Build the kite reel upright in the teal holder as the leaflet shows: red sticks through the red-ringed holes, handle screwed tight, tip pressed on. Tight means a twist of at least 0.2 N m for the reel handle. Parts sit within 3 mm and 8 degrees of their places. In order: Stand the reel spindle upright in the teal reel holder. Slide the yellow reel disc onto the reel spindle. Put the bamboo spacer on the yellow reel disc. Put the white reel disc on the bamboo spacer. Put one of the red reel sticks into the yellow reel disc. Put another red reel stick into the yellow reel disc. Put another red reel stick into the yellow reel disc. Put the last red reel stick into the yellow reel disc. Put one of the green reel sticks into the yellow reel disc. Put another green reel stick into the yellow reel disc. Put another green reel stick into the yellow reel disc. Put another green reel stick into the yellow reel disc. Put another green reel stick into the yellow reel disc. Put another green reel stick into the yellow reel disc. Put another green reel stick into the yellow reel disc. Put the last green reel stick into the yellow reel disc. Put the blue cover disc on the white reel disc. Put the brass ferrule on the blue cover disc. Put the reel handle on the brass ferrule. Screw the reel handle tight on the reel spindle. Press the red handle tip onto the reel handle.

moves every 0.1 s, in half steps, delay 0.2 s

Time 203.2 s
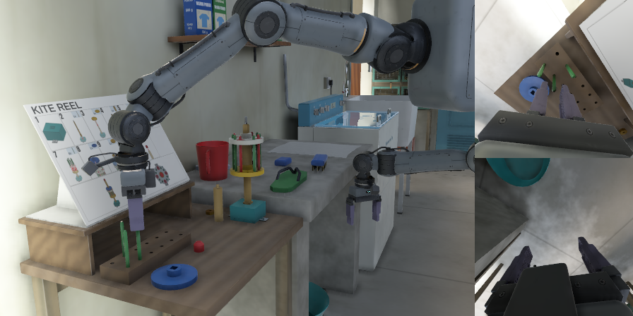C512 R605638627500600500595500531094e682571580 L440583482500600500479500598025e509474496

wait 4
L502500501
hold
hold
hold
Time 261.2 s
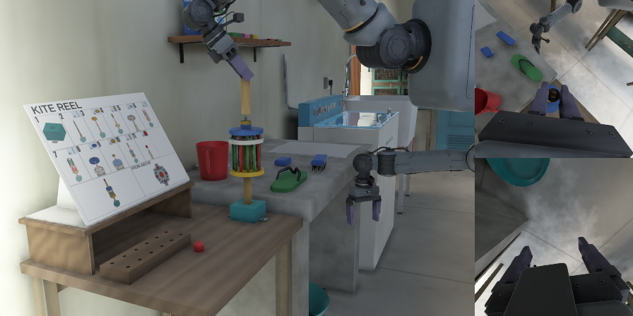C512 R605638627500600500595500531094e682571580 L505507568561578512518501402024e524432513

L498512499
L500512500
L500512500
L500510500
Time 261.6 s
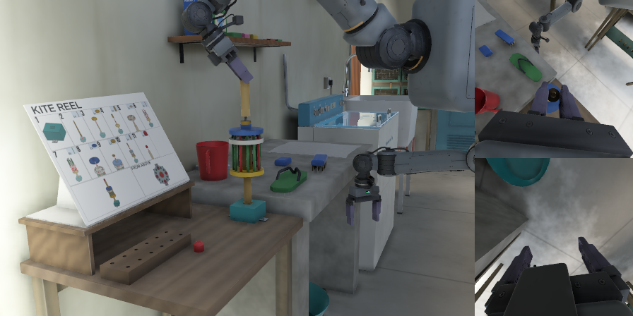C512 R605638627500600500595500531094e682571580 L505509568561578511518500402024e524433514

L500506500
hold
hold
hold
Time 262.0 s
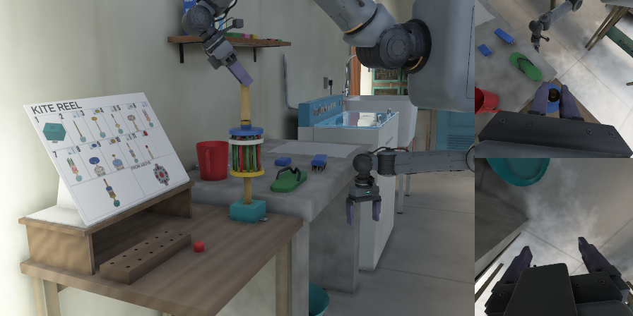C512 R605638627500600500595500531094e682571580 L505511568561578512518500402024e523434513

L501504498500500500512
hold
hold
hold
hold
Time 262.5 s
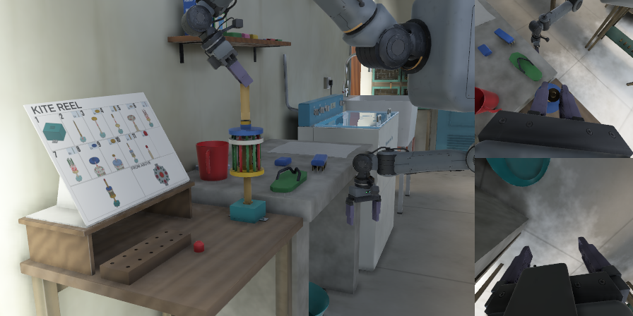C512 R605638627500600500595500531094e682571580 L505511568562578512518500402024e523434513

L499498502
L499500502500504506500
L498504499502512515500
L499508498503518521500
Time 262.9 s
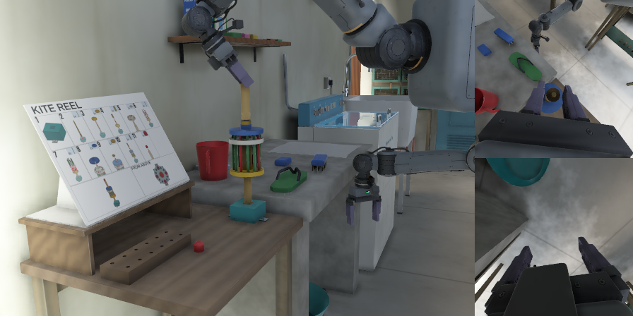C512 R605638627500600500595500531094e682571580 L505511568561578512518500402036e523435512

L497510497501520525500
L496510499502522530500
L496510501502524530500
L496512499503522528500
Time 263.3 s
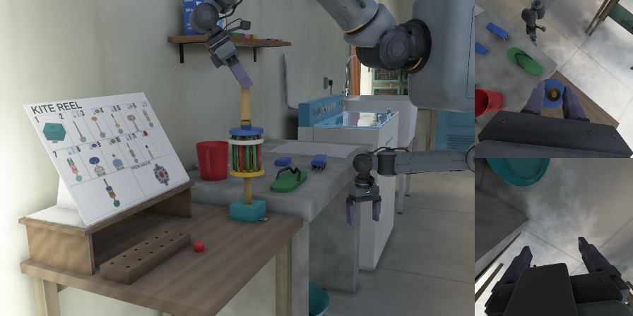C512 R605638627500600500595500531094e682571580 L504513567550586506506503400036e525433510

L496510499503522528500
L496510499502522530500
L496510501502522530500e509502475
L498510501503522528500e503510472
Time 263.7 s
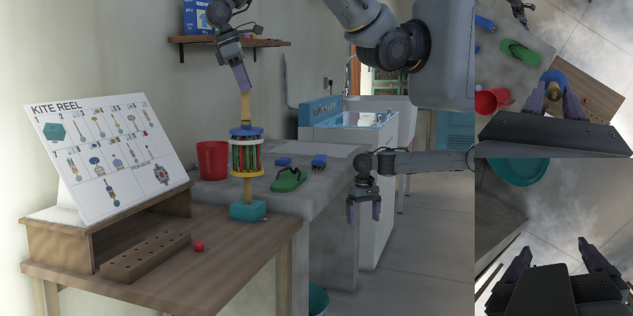C512 R605638627500600500595500531094e682571580 L504515567533594501490505401036e528432506

L498508499503524528500e507506475
L496506499501520525500e509498482
L498506501502512517500
L498504501502508509500
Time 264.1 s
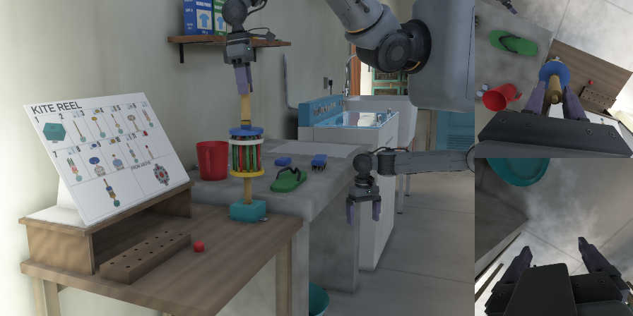C512 R605638627500600500595500531094e682571580 L503517567509600499469502405036e529433500

L498502499501504504500
hold
hold
L500500500500500500464
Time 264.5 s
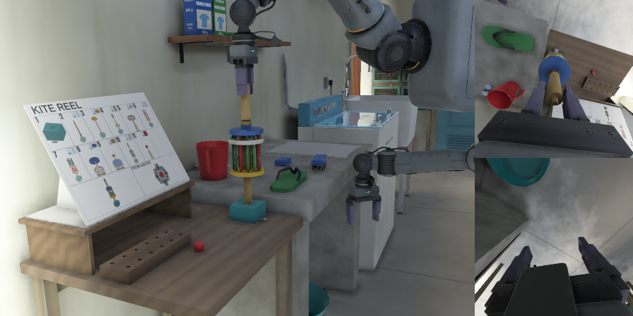C512 R605638627500600500595500531094e682571580 L502518567500600500463500407036e530432499

hold
hold
hold
hold
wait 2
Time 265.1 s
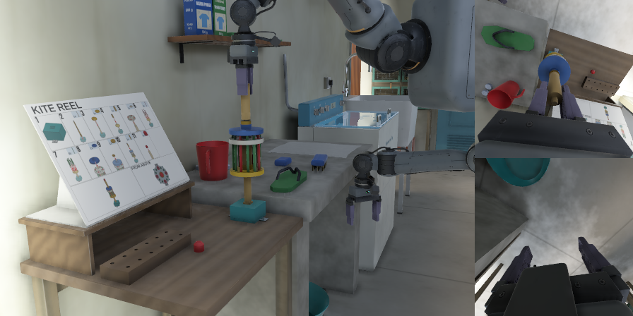C512 R605638627500600500595500531094e682571580 L502518567499600500463500407028e530432498

hold
L500500500500524500500
L500500500500566500500e498502499
L500500500498594499500e498504499
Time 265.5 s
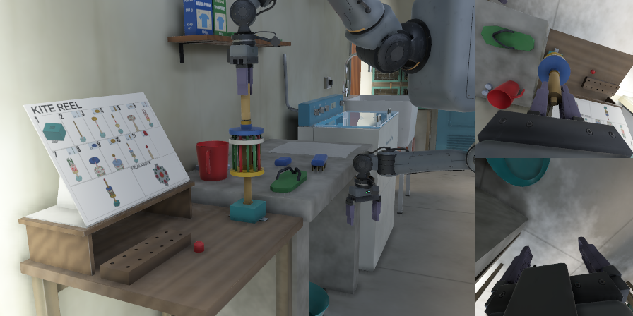C512 R605638627500600500595500531094e682571580 L502518567500600500460500408024e530432498

L500500500498604499500
L501500498500606500500
L501500498499606502500e498500499
L500500500498606501500
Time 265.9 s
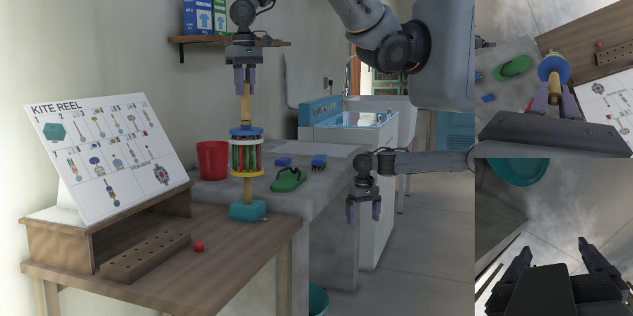C512 R605638627500600500595500531094e682571580 L502518567500600501410500456024e531432499

L500500500498606501500
L500500500499606502500e498504499
L500500500499606502500
L498500499499606502500
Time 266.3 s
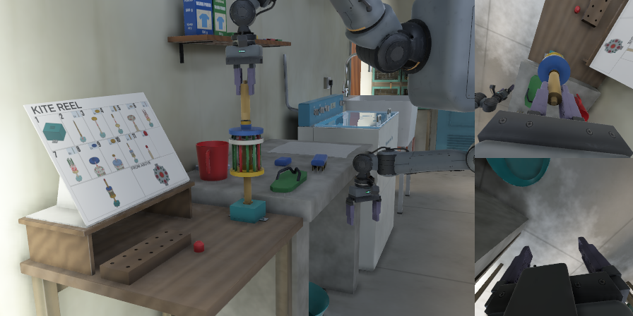C512 R605638627500600500595500531094e682571580 L502518567500600500406500534024e532431499

L498500499499606502500e497504497
L500500500499606502500
L500500500499606502500
L498500499499606502500e495506497
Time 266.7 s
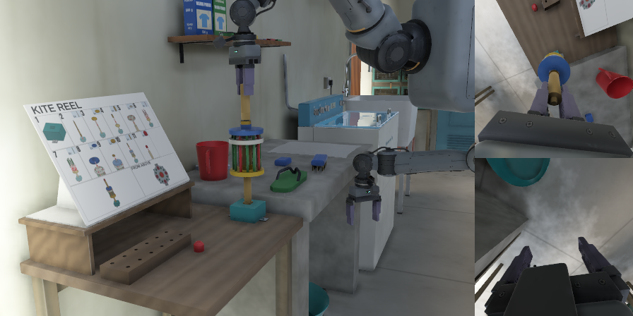C512 R605638627500600500595500531094e682571580 L502518567500600500460500592024e531432499

L498500499499606502500
L498500501500606500500
L498500499502606501500e497504495
L500500500501606502500
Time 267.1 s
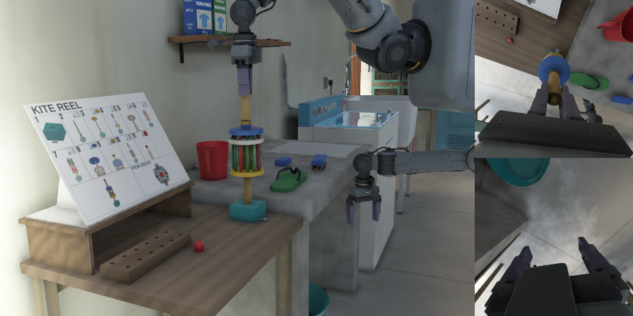C512 R605638627500600500595500531094e682571580 L502518567500600500538500592024e531432499

L499500502501606502500e504498499
L499500502500604500500e495508497
L499500502500606500500
L500500500502606501500e504496499
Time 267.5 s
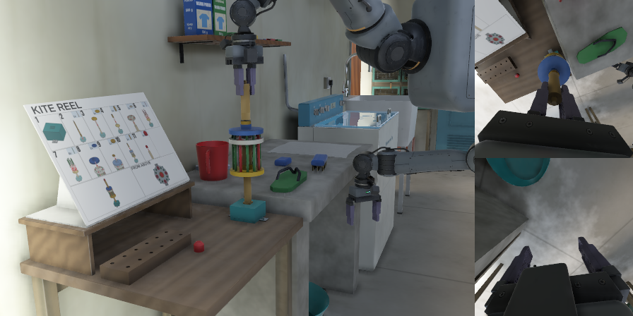C512 R605638627500600500595500531094e682571580 L502518567500600500589500546024e531431499

L500500500502606501500e496508493
L500500500500606500500
L499500502500606500500
L500500500500582500500
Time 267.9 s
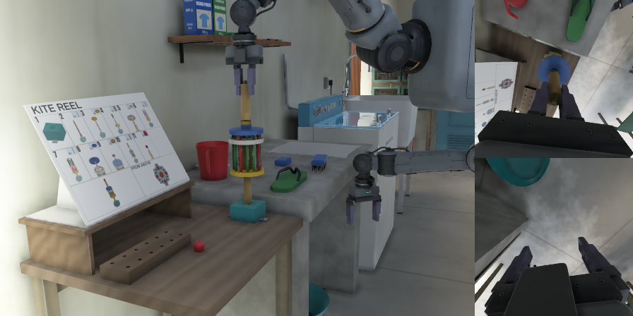C512 R605638627500600500595500531094e682571580 L502518567500600500591500458024e531432499

L500500500500540500500
hold
hold
L500500500500500500510
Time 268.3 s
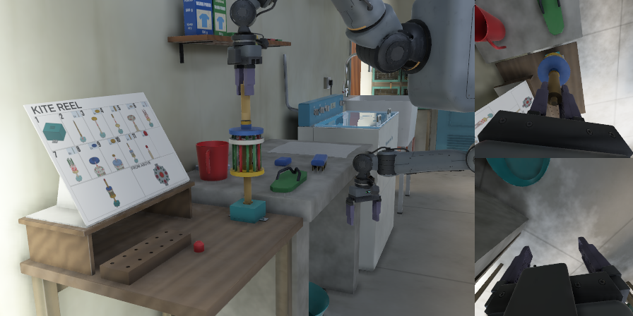C512 R605638627500600500595500531094e682571580 L502519567500600500561500421024e533430500

hold
hold
hold
L500500500500492500500
L500500500500456500500
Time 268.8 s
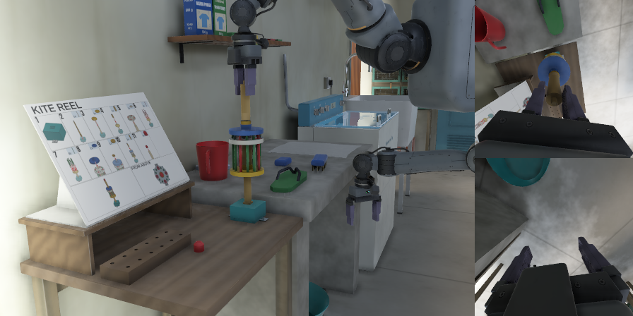C512 R605638627500600500595500531094e682571580 L502519567500600500561500421034e533430500

L500500500502418501500
L500500500502402501500
L500500500500400500500
L500500500500400500500
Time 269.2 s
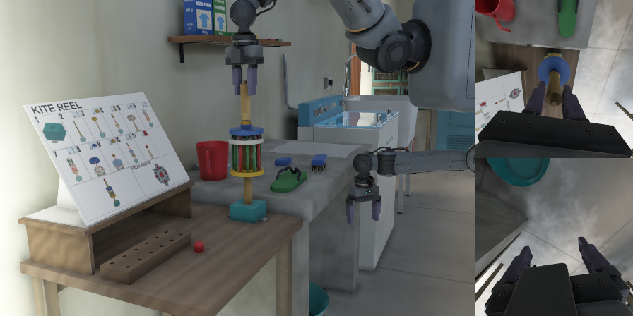C512 R605638627500600500595500531094e682571580 L502518567500600500588501453034e531432499

L500500500500400500500e500500500
L500500500500398500500
L500500500500398500500e494506498
L499500502500400500500e502498501
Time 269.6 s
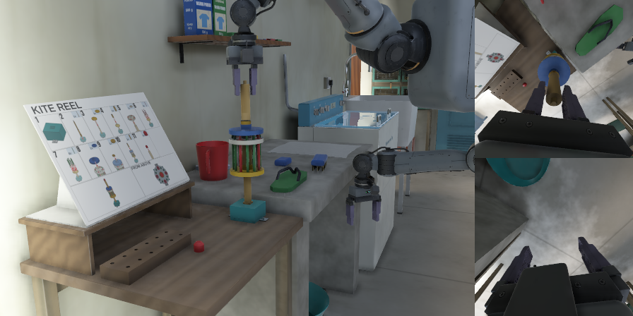C512 R605638627500600500595500531094e682571580 L502518567500600500596500528034e529434498

L500500500500400500500e508492502
L500500500500398500500
L500500500500398500500e495506497
L500500500502400501500e506492502
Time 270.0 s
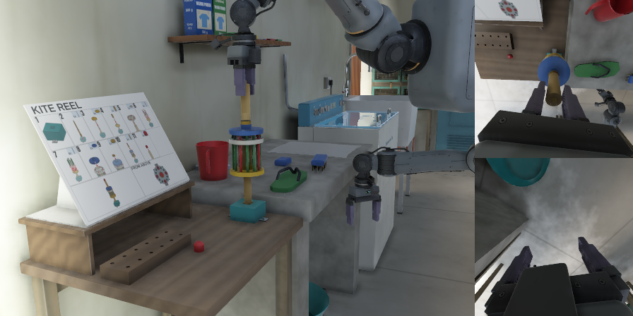C512 R605638627500600500595500531094e682571580 L502519567500600500550500587034e529434498

L500500500500400500500
L500500500500400500500
L500500500500398500500e504498501
L500500500500398500500e510490503
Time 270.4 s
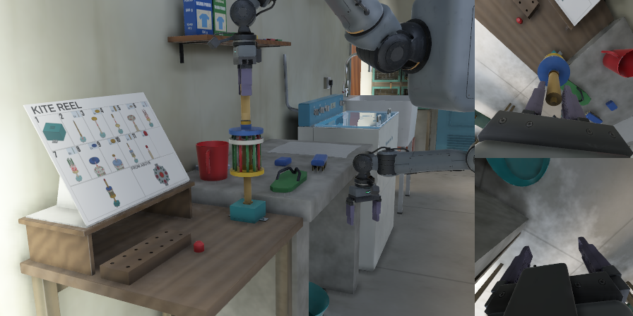C512 R605638627500600500595500531094e682571580 L502519567500600500475500597034e529434498

L500500500500400500500
L500500500500400500500e498502499
L500500500500398500500e506492502
L500500500500398500500
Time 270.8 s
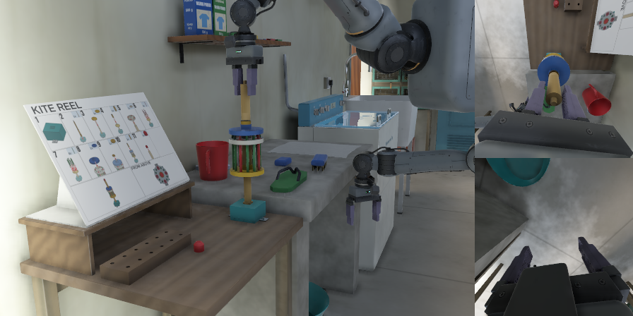C512 R605638627500600500595500531094e682571580 L502519567500600500415500552034e528435498

L502500501502398501500e495506497
L500500500502400501500e506494500
L500500500500406500500
L500500500501442498500
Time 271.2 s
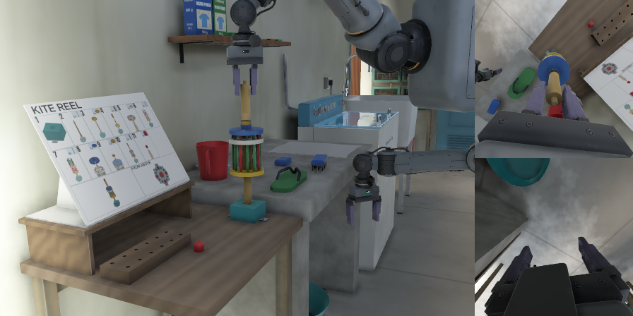C512 R605638627500600500595500531094e682571580 L502518567499600500403499478034e528435498

L500500500500480500500
hold
L500500500500500500465
hold
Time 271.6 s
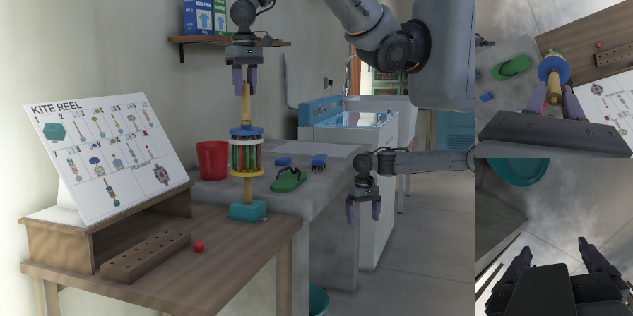C512 R605638627500600500595500531094e682571580 L502519567500600500416500445034e528435498

hold
hold
hold
hold
L500500500500508500500
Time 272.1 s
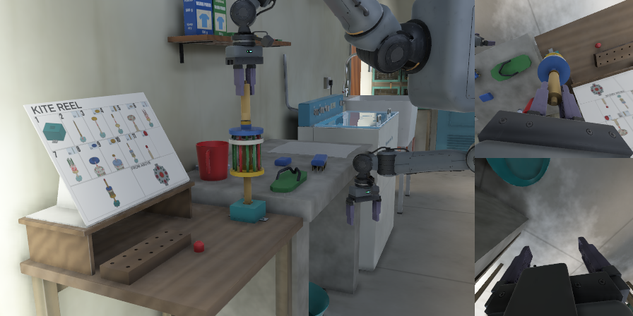C512 R605638627500600500595500531094e682571580 L502519567500600500416500445025e528435498

L500500500500546500500e509488505
L500500500500584500500
L500500500500602500500
L500500500500606500500e505492503
